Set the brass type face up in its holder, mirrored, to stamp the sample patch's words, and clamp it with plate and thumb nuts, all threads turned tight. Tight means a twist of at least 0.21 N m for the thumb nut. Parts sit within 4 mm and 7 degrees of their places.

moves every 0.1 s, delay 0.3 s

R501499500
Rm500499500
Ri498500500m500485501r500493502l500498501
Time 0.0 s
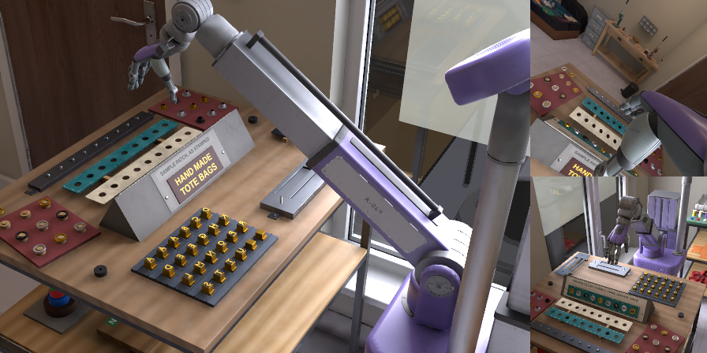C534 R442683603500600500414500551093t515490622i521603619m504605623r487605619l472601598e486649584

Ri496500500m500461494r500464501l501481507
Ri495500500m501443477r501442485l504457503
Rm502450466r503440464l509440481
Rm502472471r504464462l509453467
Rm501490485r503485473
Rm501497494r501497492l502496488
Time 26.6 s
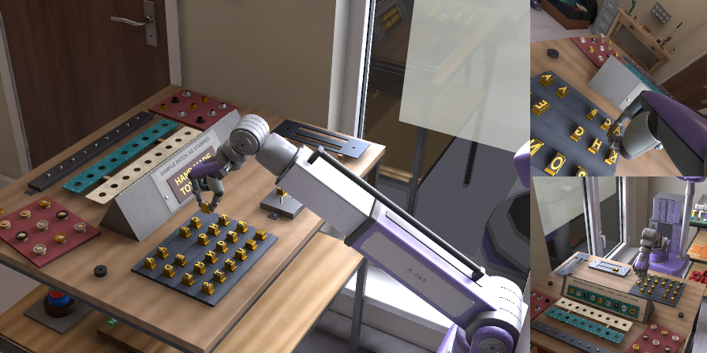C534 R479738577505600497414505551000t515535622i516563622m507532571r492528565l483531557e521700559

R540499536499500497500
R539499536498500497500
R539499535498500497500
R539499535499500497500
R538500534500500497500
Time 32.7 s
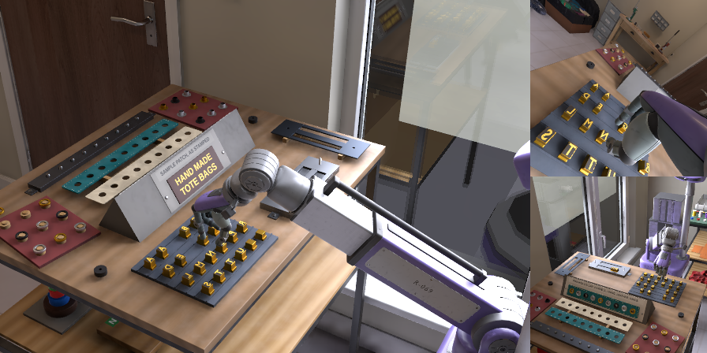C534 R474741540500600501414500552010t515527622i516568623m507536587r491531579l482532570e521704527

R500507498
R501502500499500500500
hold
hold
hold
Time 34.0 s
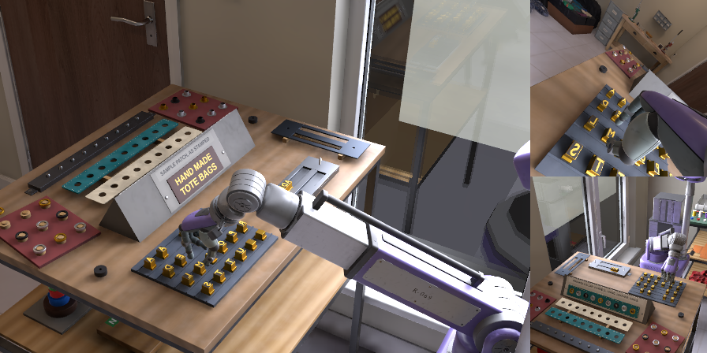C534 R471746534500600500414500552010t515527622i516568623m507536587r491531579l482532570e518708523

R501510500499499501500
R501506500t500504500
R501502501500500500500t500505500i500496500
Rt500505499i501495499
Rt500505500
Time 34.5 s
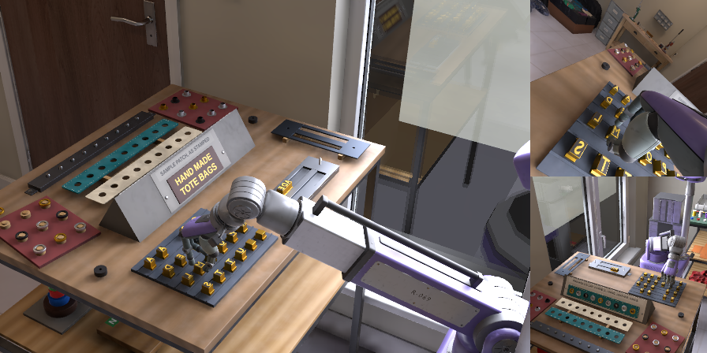C534 R471751534500600499414500551004t515531622i516565623m507536587r491531579l482532570e519713523

Rt500504498i500496499m500500499r500500498
Rt501509496i501491498m500499497r500499496l501500497
Rt502513495i502486497m500498496l501499496
Rm500498496r500499496
R501497501m500498496r500499496l501499496
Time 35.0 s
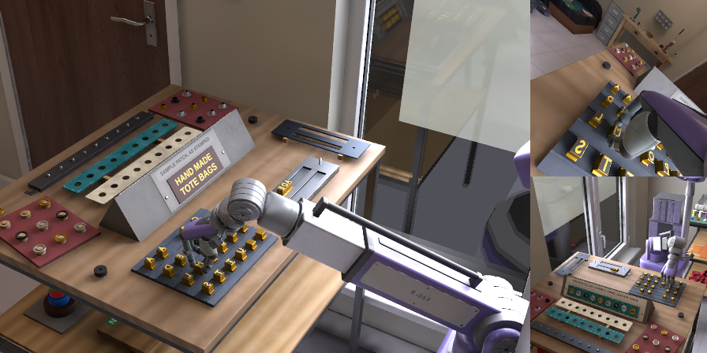C534 R471751534500600500414500551001t515533622i516563622m507536586r491531578l482532570e519713523

R501492501m500498496r500499496
R502485502i501489497m500499496r500499496l501500496
R505478507m500499496r500499496l501500496
R509473514i502489497m500499496r500499496l501500496
R515476524m500499496r500499496l501500497
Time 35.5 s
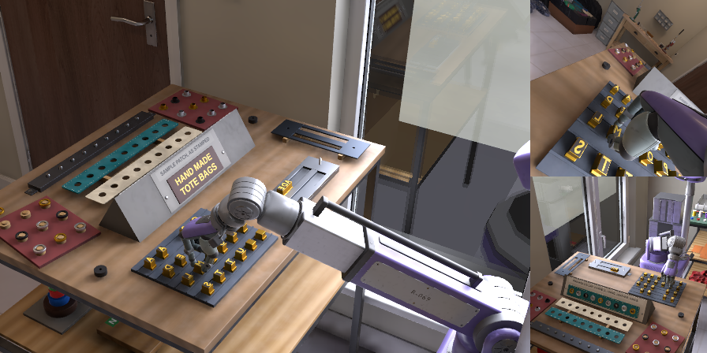C534 R471749534500600500414500551000t515533622i516561622m507533580r491530573l483531563e519710523

R520483533m500499496r500499496l500500497
R525492541499500498500t501513495m500500496r500500496
R528497546498500497500
R529499549498500497500m500501498r500500497
R529499548499500497500
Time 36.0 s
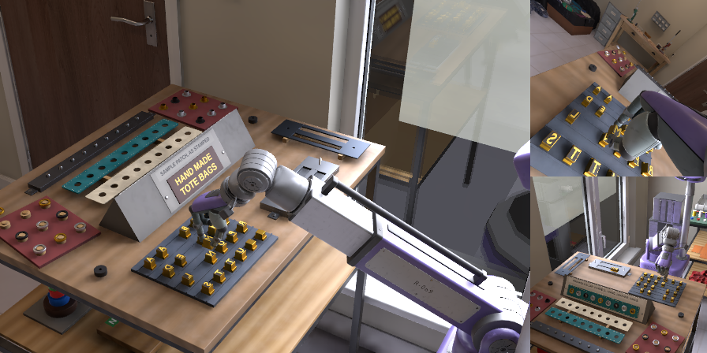C534 R478738546500600499414501551000t515533622i516561622m507531574r492528567l483531557e526702535

R529499548499500497500m500501498r500500497
R530500549499500497500
R530500549499500497500
R529499549499500497500
R529499549499501497500
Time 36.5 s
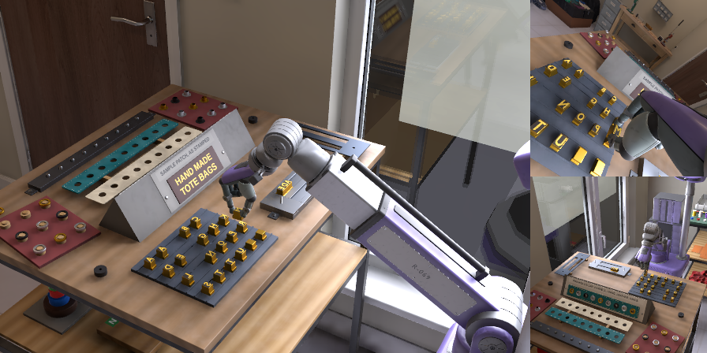C534 R494738571506600496414507551000t515534622i516562622m507533570r492528565l483531556e537701558

R529499548499501497500
R529500548
R529501548500500498500
R527504545500500498500
R524507538
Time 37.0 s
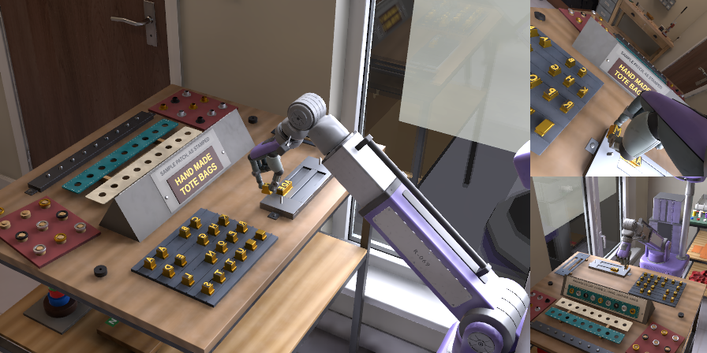C534 R510738597510599493415512551000t515534622i516562622m507533570r492528564l483531556e548700580

R516510525
R507510512
R503507504t503512496r500501498
hold
hold
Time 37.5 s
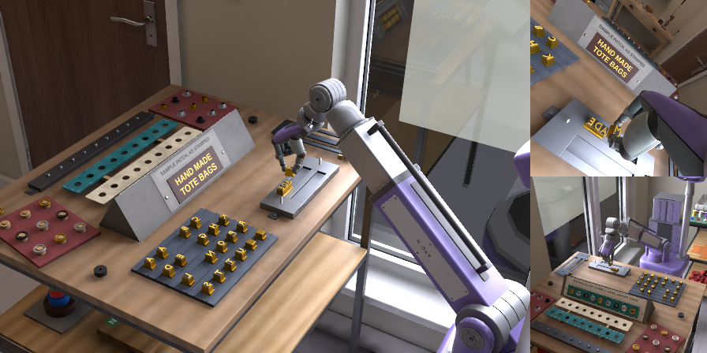C534 R522743616512599492415514551000t515534622i516562622m507533570r492528564l483531556e556703594

hold
hold
hold
R500499499
hold
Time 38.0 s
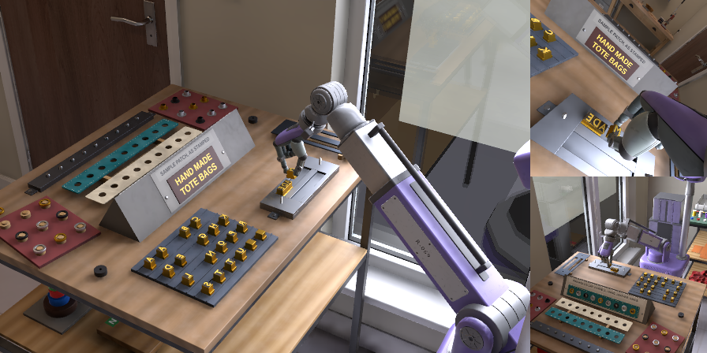C534 R522744616512599493415514551000t516534622i516562622m507533570r492529564l483531556e556704594

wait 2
R500503500501500501500
R500507500502500501500
R501509500
R501508500
R501507500
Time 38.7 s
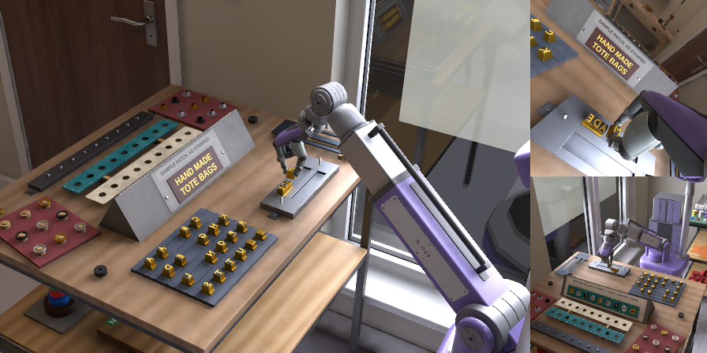C534 R521745616511599494415513551000t516534622i516562622m507533570r492529564l483531556e556706593

R500506500
R499503500
R499501500500500501500
R500501499502500504500
R502502498504500507500
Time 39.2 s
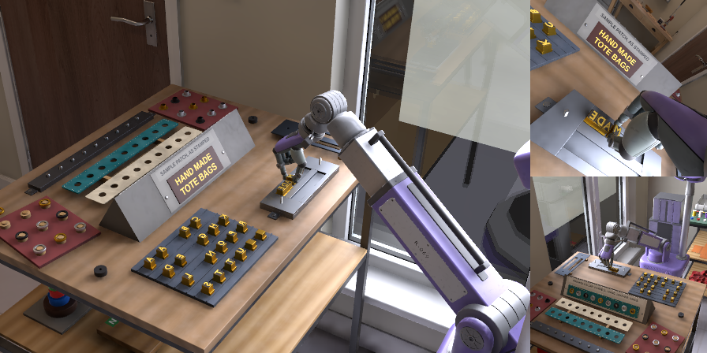C534 R521749616511599494415513551000t516534622i516562622m507533570r492529564l483531556e556709593

R503503498505500508500t500513495
R503503498504500508500
R502501499503500505500
hold
R500501500
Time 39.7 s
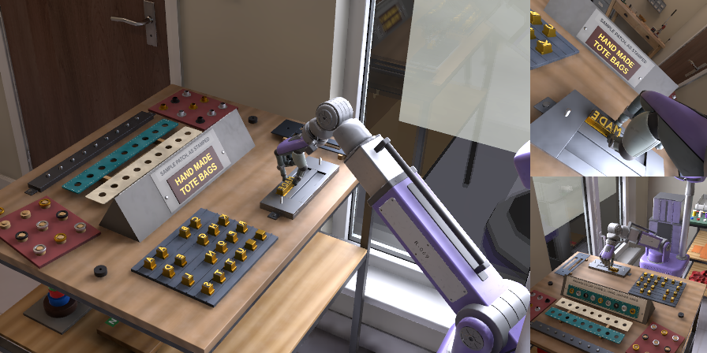C534 R522750615500600501414500551000t516534621i516562622m507533570r492529564l483531556e562713589

hold
Rt501509497i501490498r500500499
Rt500503499i500497499
R500501500500501500500t500499500i501500500r499500500l499500500
Ri500501500r499500500l500500499
R501500500t500499500r500500499l501500500
R501495500t500498500i500501500r501500500l501500500
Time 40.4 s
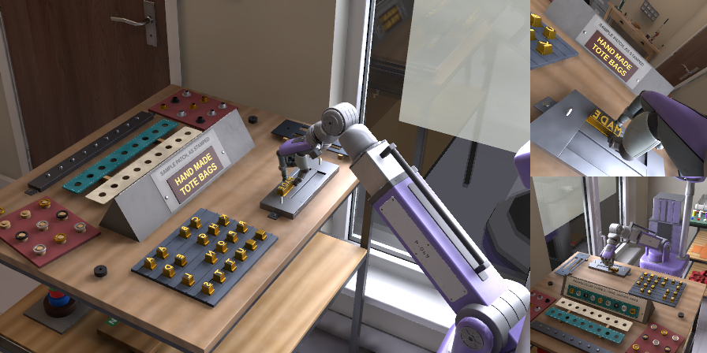C534 R522750615499600502414498552000t515534621i516563622m507533570r492529564l483531556e563714588

R500490499t500497500i500502500
R498483495i500502500
R497479490t500497500i500502500m500500503r499500503l500500502
R495481483t500496500i499503500m500500506r499499505l500500505
R493486476499499500500m500502511r499501509l500500510
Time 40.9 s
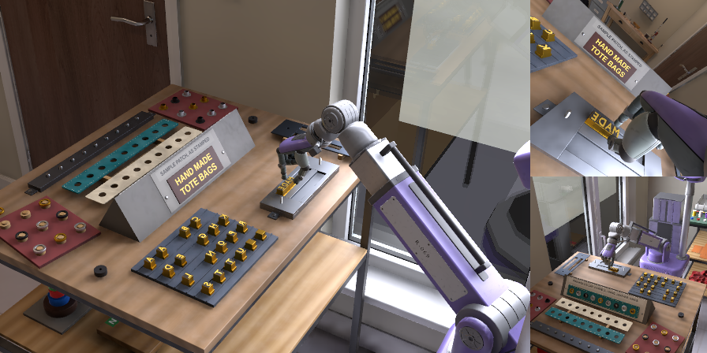C534 R521746614499600502415498552003t515531621i516565623m507533570r493529564l483531556e562710587

R490492468i499501500m500502507l500500506
R487495463499500500500t500499501m500501503l500501508
R485497457m500501503r500501503
R485499454499500500500i500501500r500501503l500501505
R484500453m499501503r500501502
